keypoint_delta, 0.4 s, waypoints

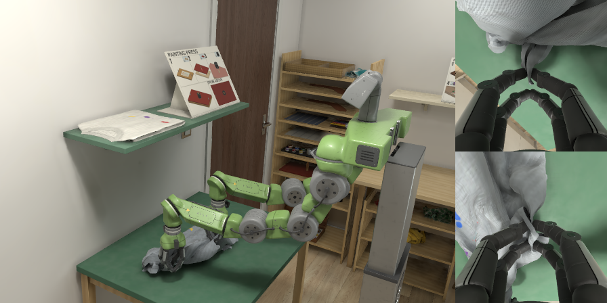R 0 962 1655, 0 100 0, 87 0 -49, 0, tips 18 -7 147, 18 9 147, -18 8 148, -18 -8 148. L -161 983 1459, 0 100 0, 90 0 43, 1, tips 19 4 148, 18 -13 147, -18 -6 147, -18 3 147. Base. Camera 1854, 2 33 94, 100 -5 0

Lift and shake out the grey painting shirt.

R505491502501500499501500499t500532478i500455465m500454465r500544465 L500500500496500498504500502t500467476i500546466m500543466r500456463 B500500500
